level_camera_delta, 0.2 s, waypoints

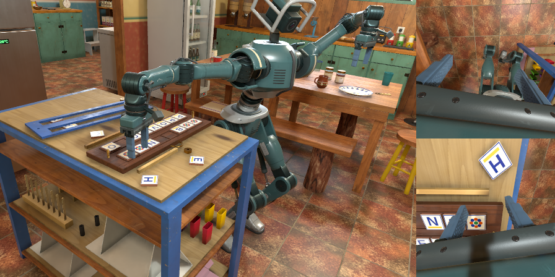R -187 460 847, 1 100 0, -33 0 -94, 66. L 707 247 1399, 0 100 0, -74 0 -67, 110. Base. Camera 557, 3 43 90, 100 -7 0

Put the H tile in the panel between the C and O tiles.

R513500484500540500500 L500500500 B500500500
